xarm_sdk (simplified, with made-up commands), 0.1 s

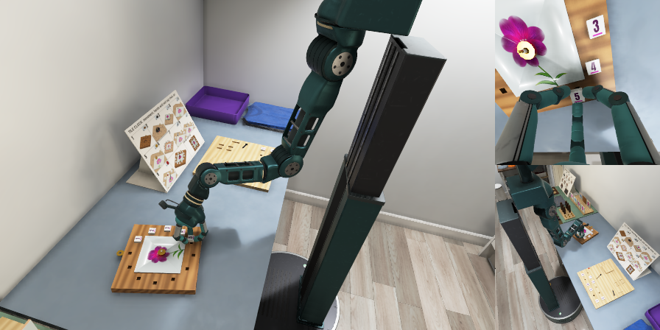R 402 236 55, 0 0 -100, -54 -84 0, 21, tips 0 -22 152, 15 9 152, -15 8 152. Base. Camera 148 841 857, 12 -79 -60, -97 -21 9
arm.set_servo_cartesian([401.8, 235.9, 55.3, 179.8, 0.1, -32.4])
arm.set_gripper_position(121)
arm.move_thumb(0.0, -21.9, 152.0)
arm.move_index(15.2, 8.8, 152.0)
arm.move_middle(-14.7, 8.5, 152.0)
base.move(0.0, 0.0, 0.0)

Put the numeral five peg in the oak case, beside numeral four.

arm.set_servo_cartesian([401.9, 236.0, 52.2, 180.1, -0.3, -30.9])
arm.set_gripper_position(34)
arm.move_thumb(0.0, -13.7, 148.4)
arm.move_index(5.2, 3.8, 147.5)
arm.move_middle(-6.5, 3.4, 148.1)
